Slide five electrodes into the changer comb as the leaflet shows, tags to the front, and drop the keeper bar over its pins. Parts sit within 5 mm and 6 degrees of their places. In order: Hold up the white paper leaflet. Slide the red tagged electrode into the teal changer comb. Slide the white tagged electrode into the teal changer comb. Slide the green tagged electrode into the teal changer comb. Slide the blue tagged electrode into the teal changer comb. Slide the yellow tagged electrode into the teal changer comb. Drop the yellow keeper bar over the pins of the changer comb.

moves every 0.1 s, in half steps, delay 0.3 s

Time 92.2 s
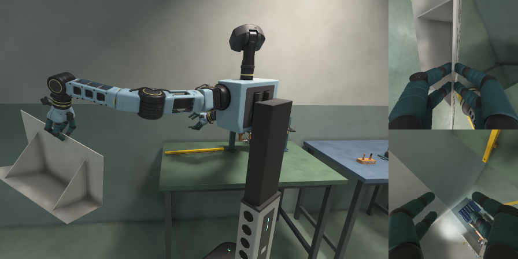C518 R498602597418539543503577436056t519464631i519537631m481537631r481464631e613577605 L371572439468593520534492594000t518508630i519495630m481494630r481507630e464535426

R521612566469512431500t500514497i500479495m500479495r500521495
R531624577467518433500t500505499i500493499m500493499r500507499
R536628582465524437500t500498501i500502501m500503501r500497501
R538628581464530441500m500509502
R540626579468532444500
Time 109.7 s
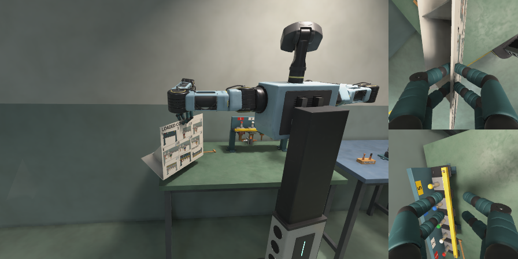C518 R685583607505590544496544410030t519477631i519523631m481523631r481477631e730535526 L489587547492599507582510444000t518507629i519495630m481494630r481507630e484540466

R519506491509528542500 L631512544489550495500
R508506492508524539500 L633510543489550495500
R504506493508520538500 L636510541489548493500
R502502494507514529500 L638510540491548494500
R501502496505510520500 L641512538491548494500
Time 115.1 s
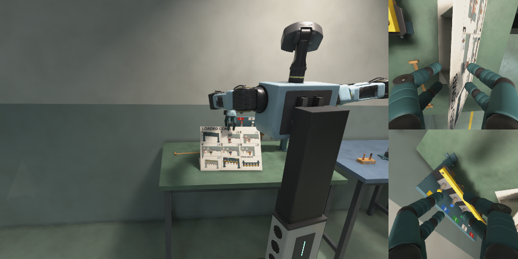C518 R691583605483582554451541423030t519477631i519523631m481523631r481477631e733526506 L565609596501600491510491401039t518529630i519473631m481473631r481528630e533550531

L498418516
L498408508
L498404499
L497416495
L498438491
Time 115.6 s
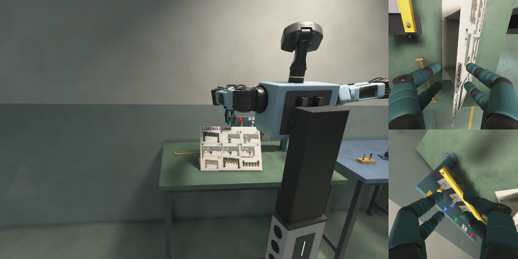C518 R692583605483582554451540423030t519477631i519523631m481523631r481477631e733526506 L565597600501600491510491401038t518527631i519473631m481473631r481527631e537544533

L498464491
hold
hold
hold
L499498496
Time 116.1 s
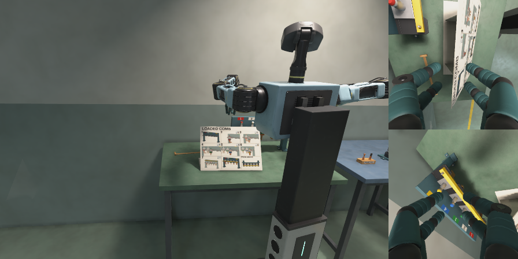C518 R692583605483582554451541423030t519477631i519523631m481523631r481477631e733526506 L565583600501600491510491401038t518527631i519473631m481473631r481527631e537537534

hold
hold
hold
L495500495
L493500494
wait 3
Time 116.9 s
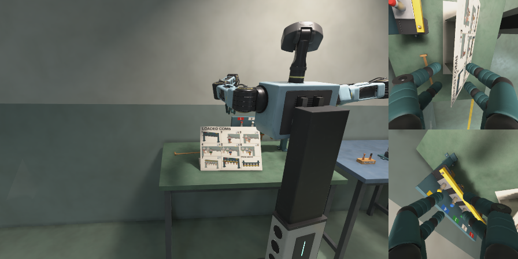C518 R692583605483582554451540423030t519477631i519523631m481523631r481477631e733526506 L565582600501600491510491401038t518527631i519473631m481473631r481527631e537536534

hold
hold
hold
hold
hold
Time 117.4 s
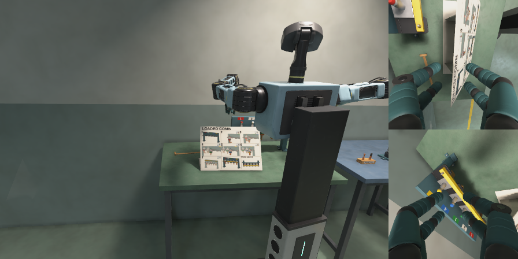C518 R691583605483582554451540423030t519477631i519523631m481523631r481477631e733526506 L564582600501600491510491401038t518527631i519473631m481473631r481527631e537537533

hold
hold
hold
hold
hold
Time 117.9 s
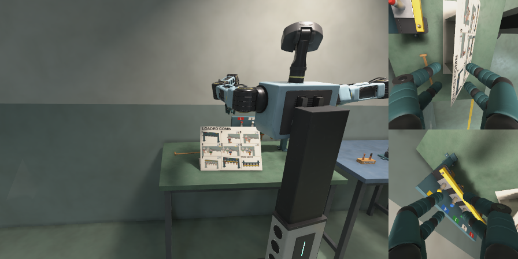C518 R692583605483582554451540423030t519477631i519523631m481523631r481477631e733526506 L564582600501600491510491401038t518527631i519473631m481473631r481527631e537537533

done
